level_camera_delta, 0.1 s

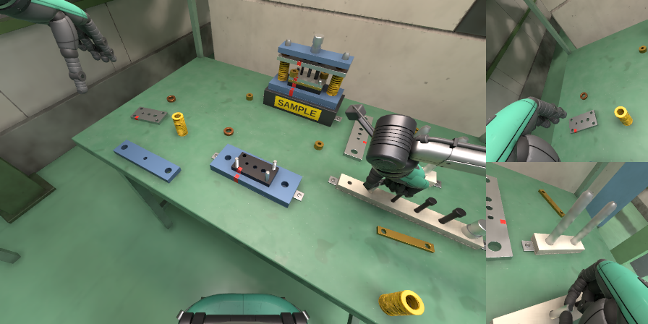R 316 411 248, 1 100 1, 97 -1 24, 0, tips 18 35 105, 19 55 107, 7 44 71, -10 40 63, -21 39 57. L -282 198 380, 0 100 -1, 0 -1 -100, 96, tips 15 12 123, 21 -106 124, 4 -106 125, -13 -107 122, -28 -104 102. Base. Head 0 44. Camera 459, 0 79 62, 100 0 0

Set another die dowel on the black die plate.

R499477501t500504499i501494498m500500497r500500498l501501498 L500500500 B500500500
